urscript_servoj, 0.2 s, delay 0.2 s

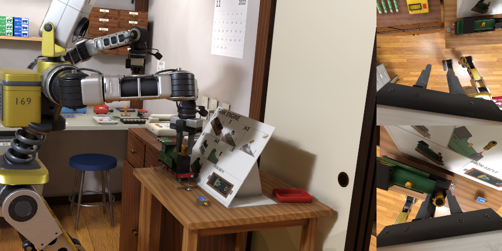R joints 97 24 -104 85 -83 79 32, 489 -89 130, 0 0 -100, 47 -88 0, 34. L joints 111 47 -86 103 -71 105 35, 409 200 316, 0 0 -100, -40 -92 0, 39. Torso joints 358. Base. Camera -321 -1549 537, 48 86 -19, 88 -48 7
servoj([1.6926, 0.4137, -1.8207, 1.4829, -1.4399, 1.3823, 0.5564]) # right
rq_move(175) # right
servoj([1.9426, 0.8235, -1.5006, 1.7991, -1.2340, 1.8408, 0.6180]) # left
rq_move(165) # left
set_torso([0.358])
set_base([0.000, 0.000, 0.0000])

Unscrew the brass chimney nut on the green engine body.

servoj([1.7349, 0.4026, -1.8797, 1.4864, -1.3960, 1.3437, 1.4436]) # right
servoj([1.9436, 0.8233, -1.5002, 1.7984, -1.2332, 1.8418, 0.6177]) # left
set_base([0.000, 0.000, -0.0001])
